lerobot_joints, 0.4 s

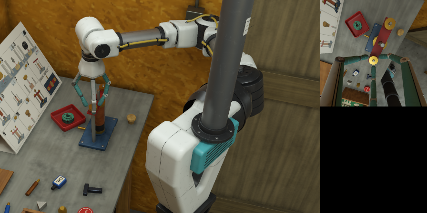R joints 74 47 -79 115 79 -94 -135, 530 -185 1005, 0 0 -100, -93 -36 1, 38, tips 0 -25 199, 22 13 200, -23 13 200. Torso joints 468. Base. Camera -365 636 2078, 45 -60 -66, -76 -65 8
{"j1.pos": 73.7, "j2.pos": 47.4, "j3.pos": -79.2, "j4.pos": 115.0, "j5.pos": 79.2, "j6.pos": -93.8, "j7.pos": -134.8, "grip.pos": 22, "thumb_x.pos": 0.0, "thumb_y.pos": -25.3, "thumb_z.pos": 199.1, "index_x.pos": 22.2, "index_y.pos": 12.6, "index_z.pos": 199.7, "middle_x.pos": -22.5, "middle_y.pos": 12.8, "middle_z.pos": 199.7, "t1.pos": 468.3, "forward.pos": 0.0, "left.pos": 0.0, "turn_left.pos": 0.0}

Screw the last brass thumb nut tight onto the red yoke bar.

{"j1.pos": 74.0, "j2.pos": 47.7, "j3.pos": -80.2, "j4.pos": 114.9, "j5.pos": 79.1, "j6.pos": -92.5, "j7.pos": -160.9, "grip.pos": 22, "thumb_x.pos": 0.0, "thumb_y.pos": -25.1, "thumb_z.pos": 199.1, "index_x.pos": 22.1, "index_y.pos": 13.4, "index_z.pos": 199.7, "middle_x.pos": -22.7, "middle_y.pos": 12.9, "middle_z.pos": 199.7, "t1.pos": 468.4, "forward.pos": 0.0, "left.pos": 0.1, "turn_left.pos": 0.0}
